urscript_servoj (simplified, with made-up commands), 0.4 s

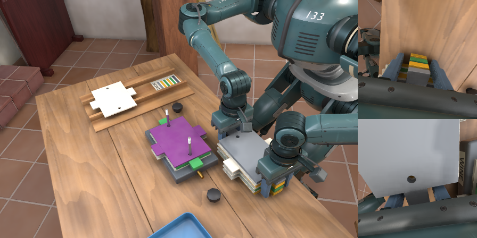R joints 92 -3 -100 81 -87 81 -5, 412 98 12, 1 0 -100, 100 -1 1, 48. L joints 112 61 -124 113 -86 73 137, 413 292 15, 0 1 -100, 100 -2 0, 55. Torso joints 245. Base. Camera 800 568 671, -32 -66 -68, -87 48 -7
right: servoj([1.6103, -0.0518, -1.7435, 1.4218, -1.5169, 1.4068, -0.0954])
right: rq_move(145)
left: servoj([1.9531, 1.0635, -2.1643, 1.9730, -1.5025, 1.2705, 2.3978])
left: rq_move(128)
set_torso([0.245])
set_base([0.000, 0.000, 0.0000])

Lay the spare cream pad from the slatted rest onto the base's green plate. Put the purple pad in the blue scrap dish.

right: servoj([1.6781, -0.0409, -1.6841, 1.4339, -1.4605, 1.4724, -0.0985])
left: servoj([2.0260, 1.0787, -2.1139, 1.9797, -1.4340, 1.3695, 2.3824])
